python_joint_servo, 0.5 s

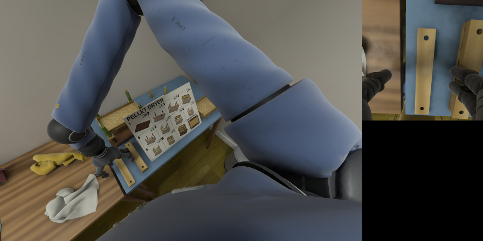R joints 111 -14 -119 119 -51 3 -73, 418 221 825, -1 -1 -100, 37 -93 0, 109, tips 0 -70 177, 15 61 178, -15 62 178. Torso joints 673. Base. Camera 126 -24 1481, 57 -20 -80, -33 -94 0
arm.servo_j([1.930, -0.240, -2.081, 2.082, -0.891, 0.046, -1.278])
arm.gripper.move(0.109)
arm.move_thumb(0.000, -0.070, 0.177)
arm.move_index(0.015, 0.061, 0.178)
arm.move_middle(-0.015, 0.062, 0.178)
torso.move(0.673)
base.move(0.000, 0.000, 0.000)

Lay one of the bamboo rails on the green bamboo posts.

arm.servo_j([1.879, -0.237, -2.081, 2.070, -0.927, 0.008, -1.290])
arm.gripper.move(0.073)
arm.move_thumb(0.000, -0.054, 0.177)
arm.move_index(0.015, 0.040, 0.168)
arm.move_middle(-0.015, 0.039, 0.167)
